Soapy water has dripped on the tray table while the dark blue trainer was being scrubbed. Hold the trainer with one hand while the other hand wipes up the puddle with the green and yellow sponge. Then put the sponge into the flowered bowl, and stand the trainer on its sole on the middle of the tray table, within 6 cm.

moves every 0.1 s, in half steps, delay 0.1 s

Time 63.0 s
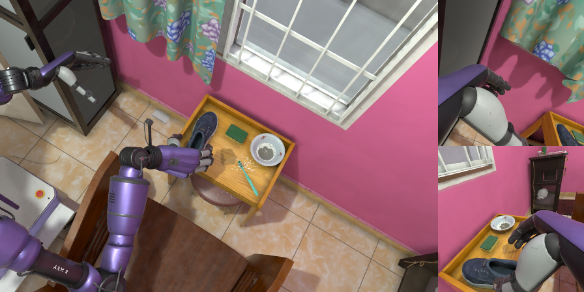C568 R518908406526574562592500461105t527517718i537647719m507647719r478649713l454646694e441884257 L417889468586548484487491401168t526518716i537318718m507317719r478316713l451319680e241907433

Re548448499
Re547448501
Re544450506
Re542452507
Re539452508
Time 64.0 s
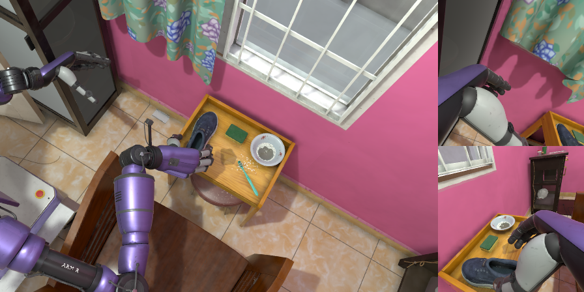C568 R518908406526574562592500461105t527517718i537647719m507647719r478649713l454646694e462855252 L417889468586549484487491401168t526518716i537318718m507317719r478316713l451319680e241907433

hold
hold
hold
R501508504
R506520511
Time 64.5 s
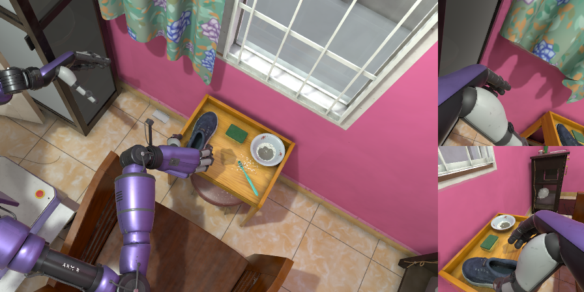C568 R518908406525575562593500462105t527516718i537647719m507647719r478649713l454646694e464852252 L417889468586548484487491401168t526518716i537318718m507317719r478316713l451319680e241907433

R508536518
R512542523
R511546528e485554549
R511546528t500504500i500496500m500496500r500496500l498508497e485550551
R510540524t500512500i500488500m500488500r500488500l498500497e486548547
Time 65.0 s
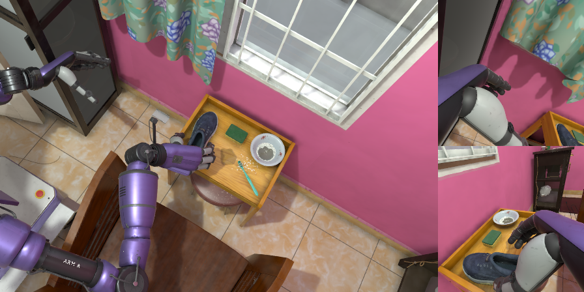C568 R521919413524575561593500462104t527517718i537647719m507647719r478649713l454646694e461860258 L417889468586549484487491401168t526518716i537318718m507317719r478316713l451319680e241907433

R506534519t500512500i500488500m500488500r500488500e486542540
R506526513t500511500i500488500m500488500r500488500e487536538
R506518511t500502500i500495500m500495500r500495500l500493499e488530533
R501510504t500502500i500496500m500496500r500496500l500489500e492522528
Rt499502500r500500499l500495500
